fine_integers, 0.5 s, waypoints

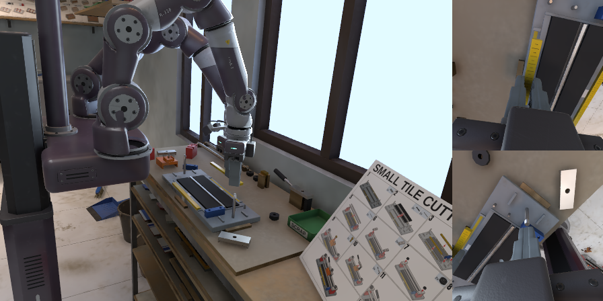R 342 -241 144, 0 0 -100, -67 -74 0, 0. L 418 -102 104, 0 0 -100, -100 0 0, 11. Base. Camera -117 -946 497, 49 82 -30, 86 -50 6
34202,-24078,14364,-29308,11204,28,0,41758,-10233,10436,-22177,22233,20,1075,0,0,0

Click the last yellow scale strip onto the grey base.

34300,-24321,14443,-29416,11120,34,0,41620,-10540,10408,-22152,22284,-42,0,52,13,-15
